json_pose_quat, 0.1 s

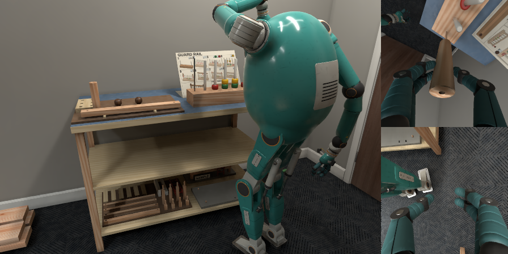R -99 -324 413, 30 13 -94, -24 -95 -21, 39, tips 0 -29 145, 12 28 147, -12 28 147. L 308 -270 1141, 2 -31 -95, 99 16 -3, 29, tips 0 23 145, 12 -24 147, -12 -23 146. Base. Camera -697 1055 1237, 74 -56 -37, -61 -79 -1
{"right": {"position": [-0.099, -0.324, 0.413], "rotation": [0.087, -0.976, 0.138, -0.142], "gripper": 0.039, "thumb": [0.000, -0.029, 0.145], "index": [0.012, 0.028, 0.147], "middle": [-0.012, 0.028, 0.147]}, "left": {"position": [0.308, -0.270, 1.141], "rotation": [0.110, 0.637, 0.754, -0.116], "gripper": 0.029, "thumb": [0.000, 0.023, 0.145], "index": [0.012, -0.024, 0.147], "middle": [-0.012, -0.023, 0.146]}, "base": [0.000, 0.000, 0.000]}

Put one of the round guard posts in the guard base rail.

{"right": {"gripper": 0.040, "index": [0.012, 0.028, 0.146], "middle": [-0.012, 0.028, 0.146]}, "left": {"position": [0.308, -0.270, 1.101], "gripper": 0.014, "thumb": [0.000, 0.009, 0.140], "index": [0.012, -0.012, 0.144], "middle": [-0.012, -0.013, 0.144]}}
